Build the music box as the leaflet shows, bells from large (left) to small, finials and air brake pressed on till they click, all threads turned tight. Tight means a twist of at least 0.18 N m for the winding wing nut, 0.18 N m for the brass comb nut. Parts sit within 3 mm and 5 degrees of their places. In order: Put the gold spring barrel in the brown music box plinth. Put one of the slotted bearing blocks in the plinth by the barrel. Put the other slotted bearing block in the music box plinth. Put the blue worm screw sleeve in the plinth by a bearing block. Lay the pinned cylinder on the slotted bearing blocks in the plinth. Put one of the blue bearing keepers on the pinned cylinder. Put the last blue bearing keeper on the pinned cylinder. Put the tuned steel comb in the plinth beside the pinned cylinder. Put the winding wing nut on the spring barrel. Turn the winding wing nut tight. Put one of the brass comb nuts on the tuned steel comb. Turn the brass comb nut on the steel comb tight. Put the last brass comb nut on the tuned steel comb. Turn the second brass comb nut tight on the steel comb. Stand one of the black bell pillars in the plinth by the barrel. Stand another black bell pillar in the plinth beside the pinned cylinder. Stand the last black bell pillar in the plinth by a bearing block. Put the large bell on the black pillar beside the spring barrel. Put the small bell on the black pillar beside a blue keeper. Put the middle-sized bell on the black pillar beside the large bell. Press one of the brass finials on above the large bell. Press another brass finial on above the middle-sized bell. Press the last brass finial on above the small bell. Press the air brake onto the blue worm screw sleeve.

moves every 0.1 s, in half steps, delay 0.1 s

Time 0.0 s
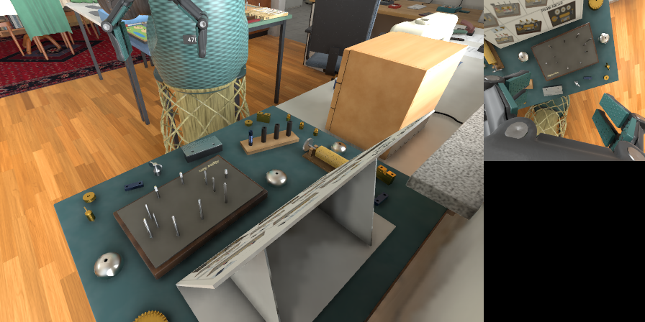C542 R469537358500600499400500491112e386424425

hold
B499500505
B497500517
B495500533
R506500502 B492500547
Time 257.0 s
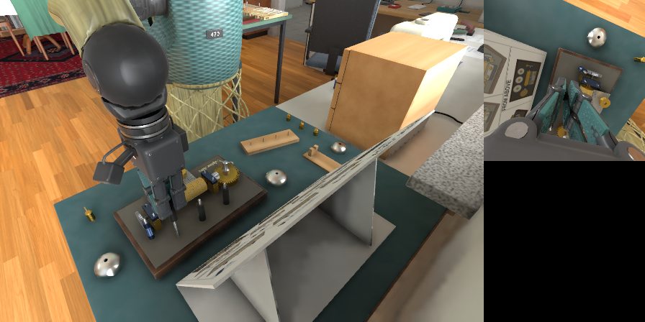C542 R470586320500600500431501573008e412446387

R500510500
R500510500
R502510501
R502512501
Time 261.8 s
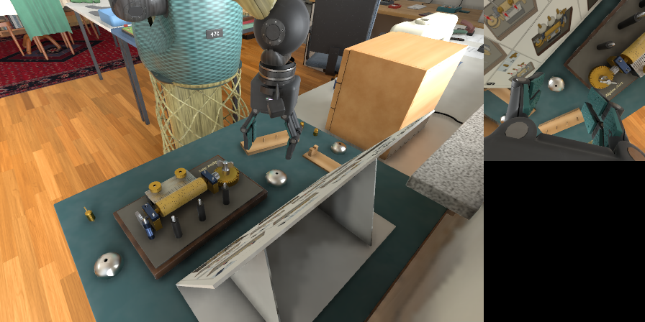C542 R519588362499600500406500533078e448442397

R516576515501496498500
R503562502
R498540499
R500522500
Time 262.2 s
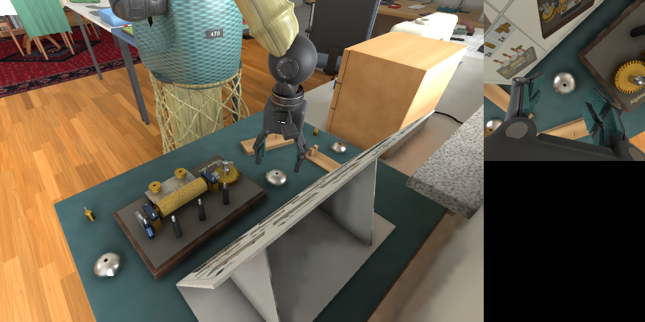C542 R523603365500600500405499530078e456449393

R502512501
R500508500
hold
hold
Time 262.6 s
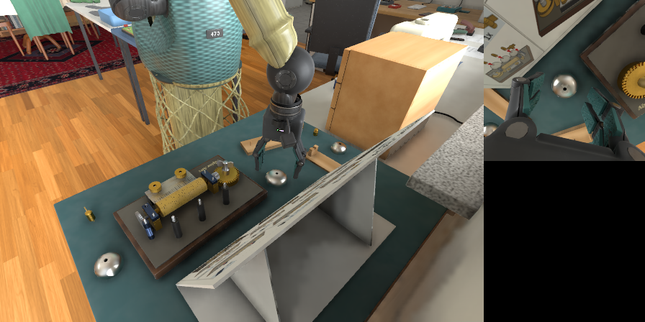C542 R523606365500600500405500530078e457451393

hold
R500516500
R500530497e513520490
R500536497e514522488
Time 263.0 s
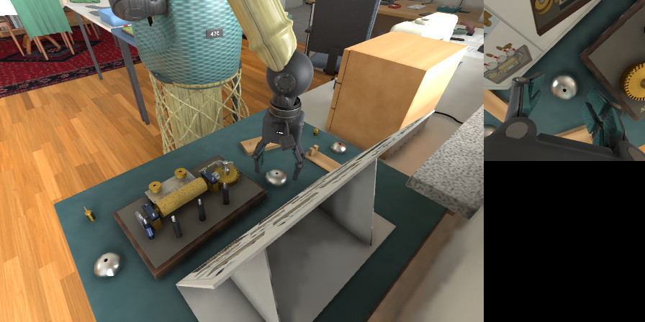C542 R523610365500600500405500530078e458453392

R498532499e514520491
R499522502e512514494
R502514501e508508496
Re506504499
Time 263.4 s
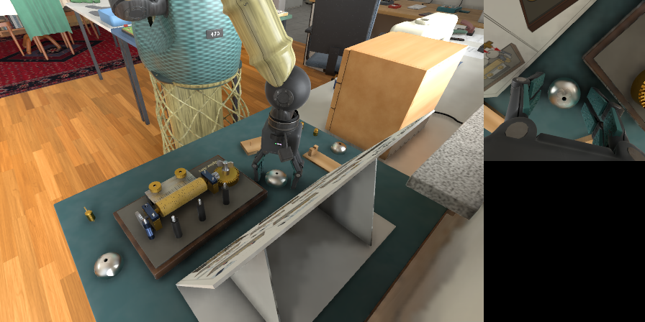C542 R523614365500600500405500530078e461456390

hold
hold
R499498502500500500470
hold
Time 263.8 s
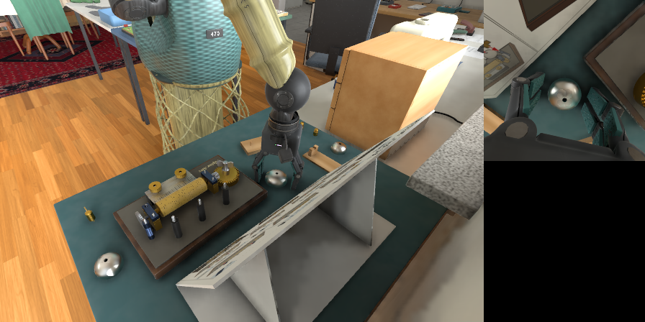C542 R523614365500600500405500530078e461456390

R500500500
hold
hold
hold
R500502500499500502494
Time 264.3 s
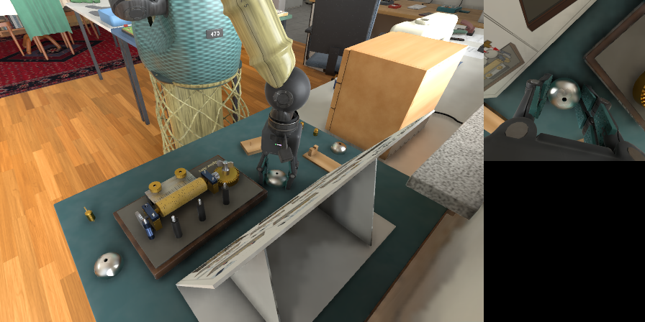C542 R523614365500600500405500530053e461456390

hold
R500502500500500500500
hold
hold
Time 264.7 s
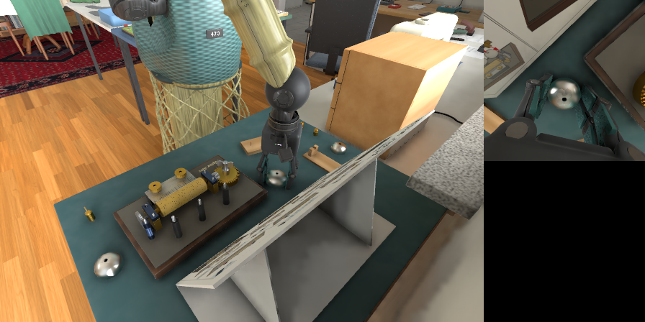C542 R523614365500600500404500530053e461456391

hold
hold
R500480500
R500454500e474474508
R497422498500496500500e453458512
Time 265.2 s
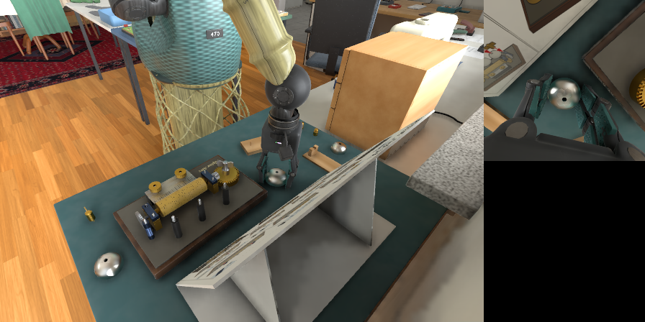C542 R522607365500600500404500529053e459453392

R488406493500490500500e436452515
R473412480500480500500e420462503
R458430466500470500500
R450454460502464501500
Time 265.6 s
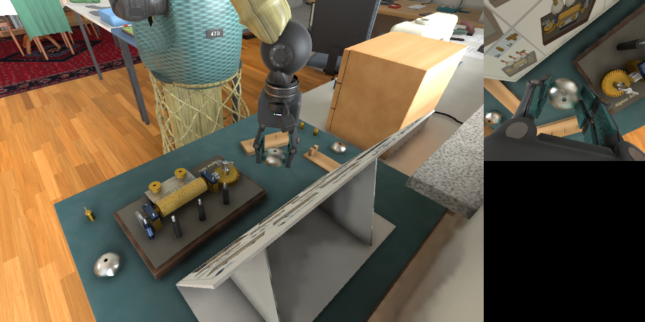C542 R517591360500600499401501515053e442444393

R450474460502462501500
R450484460500462500500e423514472
R450486460498464499500e425516473
R449488459500464500500e427516477
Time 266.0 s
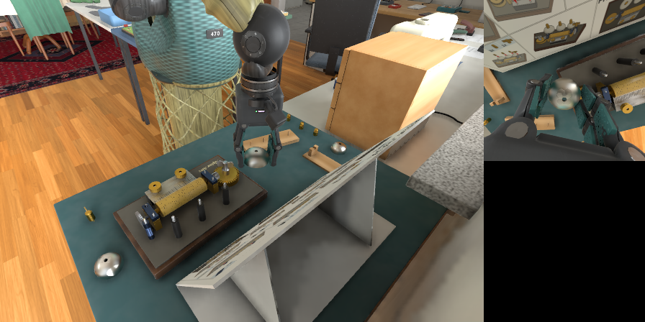C542 R505586351501600499401501486053e424447387

R450490460500464500500e433518479
R452494461499464502500e434522481
R455498463499466502500
R465510473500474500500
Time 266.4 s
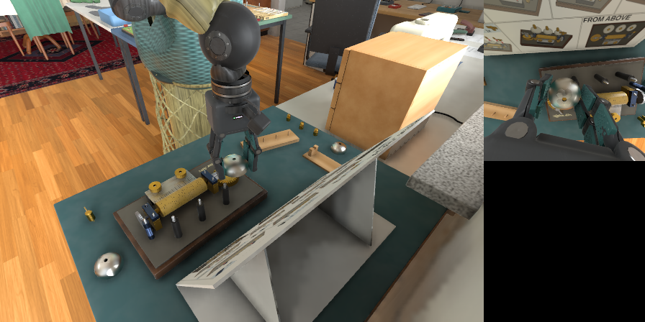C542 R495585343501600499408500460053e410451382

R479520484498484499500
R492520494
R500514500
R502508501
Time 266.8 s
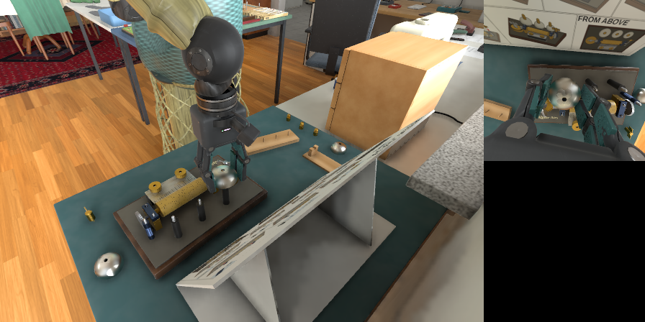C542 R492590341501600499412501453053e408454380

hold
R500502500
hold
hold
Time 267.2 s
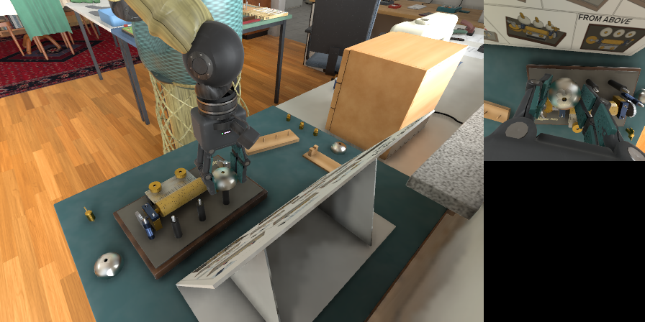C542 R492590340501600499411501454053e408454380

R502498501
hold
R502500501502500501500
R502502501
R501506498
R501508498
